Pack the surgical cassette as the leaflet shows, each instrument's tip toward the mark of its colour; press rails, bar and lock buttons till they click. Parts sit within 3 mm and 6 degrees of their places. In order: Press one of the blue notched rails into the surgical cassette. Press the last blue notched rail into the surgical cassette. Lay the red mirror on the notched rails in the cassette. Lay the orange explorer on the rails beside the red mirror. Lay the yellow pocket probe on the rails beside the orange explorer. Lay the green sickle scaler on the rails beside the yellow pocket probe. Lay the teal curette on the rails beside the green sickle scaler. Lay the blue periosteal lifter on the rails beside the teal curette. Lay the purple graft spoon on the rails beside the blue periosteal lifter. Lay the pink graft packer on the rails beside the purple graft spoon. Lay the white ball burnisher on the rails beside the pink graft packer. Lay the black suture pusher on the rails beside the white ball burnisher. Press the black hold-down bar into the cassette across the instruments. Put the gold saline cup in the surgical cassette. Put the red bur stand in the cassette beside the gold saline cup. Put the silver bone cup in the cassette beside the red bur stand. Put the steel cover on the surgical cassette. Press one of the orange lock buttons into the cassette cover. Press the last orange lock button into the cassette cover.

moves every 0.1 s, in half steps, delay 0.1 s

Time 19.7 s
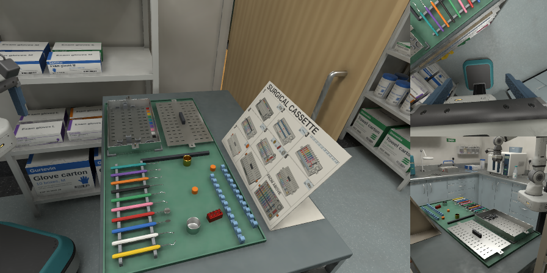C537 R396592366499600500480500402110e312500391

hold
B503500504
B510500514
B519501530
R504502502 B527501548
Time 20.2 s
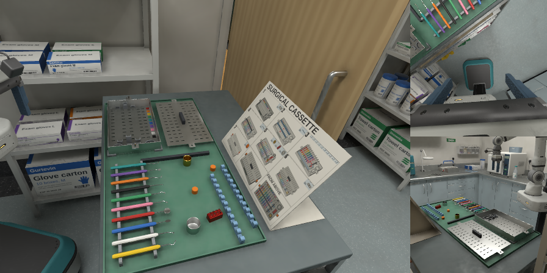C537 R400592367499600500482500402110e317500391

B535501564
B542503578
R504500502 B547504590
B548504597
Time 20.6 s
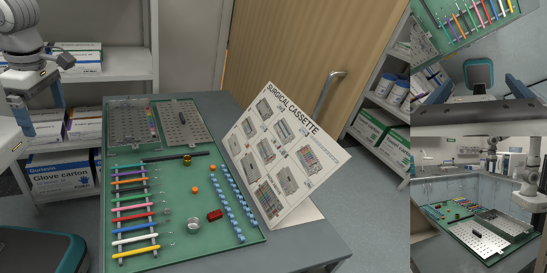C537 R421592382499600500496500400110e334500393

R498500500 B547505600
B546508596
B540509585
B531507572
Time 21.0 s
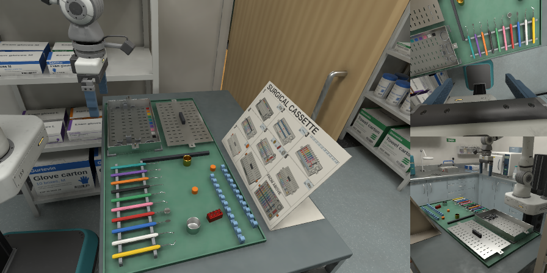C537 R441593407499600500519500402110e354500397

B524511547
B515515515
R503502504
R496496491
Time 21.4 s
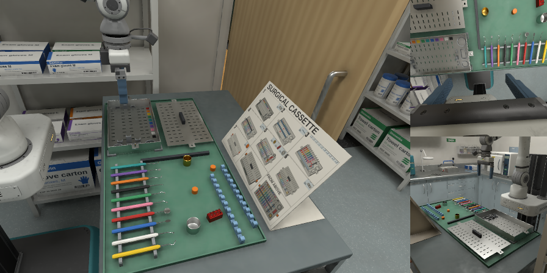C537 R447593417499600500529500404110e361500400

hold
hold
hold
R499500497
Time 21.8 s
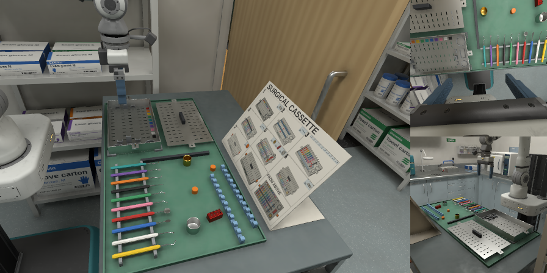C537 R446592416499600500529500404110e361500399

hold
hold
R503500499500500500460 B500500500
R511500496500504500460
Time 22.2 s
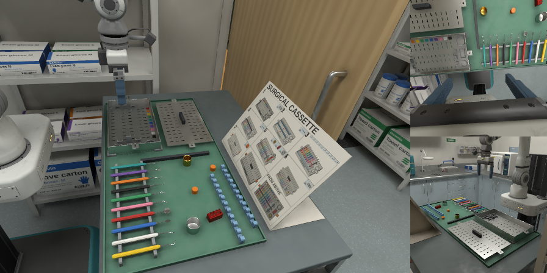C537 R446592416499600500529500404110e361500399

R524500492500510500460
R546500484500518500460
R565500476500524500460
R581500471500530500460
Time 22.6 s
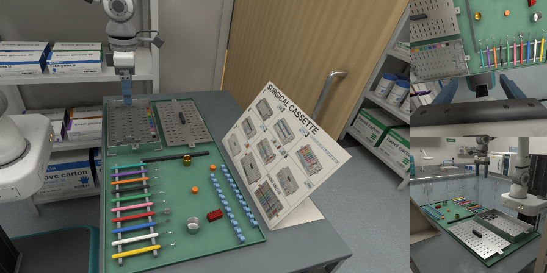C537 R455592413499600500517500401078e369501400

R590500466500534500460
R593498465498536499460
R593498465499536497466
R592500467501536498500
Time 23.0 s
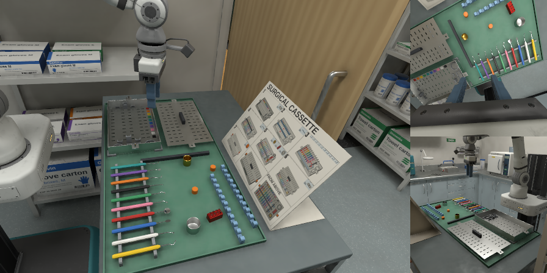C537 R475592406499600500490500400042e387505400

R592500467501536498500
R593500465498536499500
R593500465498534499500
R594504468501534498500
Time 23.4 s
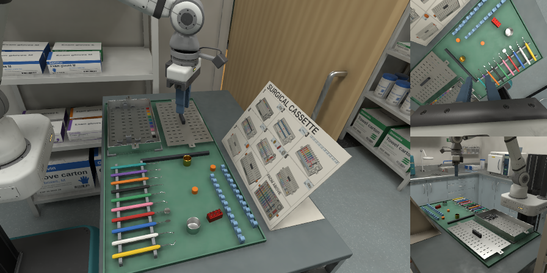C537 R496592398499600500464500407026e405513398

R591510469501536498500
R584530470500536500500
R573552474498536499500
R560574478499536497500
